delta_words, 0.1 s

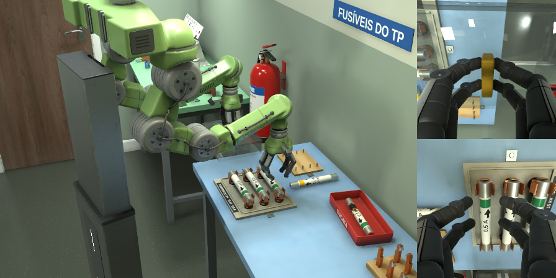R 210 913 1481, 0 100 0, -95 0 -30, 36, tips 19 -26 147, 18 26 146, -18 26 147, -18 -26 147. L 60 870 1766, 0 100 0, -29 0 96, 8, tips 18 13 145, 18 -11 145, -18 -11 145, -18 14 145. Base. Camera 1029, -2 46 89, 100 3 0

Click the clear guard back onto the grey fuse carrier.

R right 35 up 3 near 49 tipaway 0 open 1t500500500i500500500m500500500r500500500 L right 13 up 1 near 40 tipaway 0 close 8t500460471i500551452m500551452r500448454 B500500500
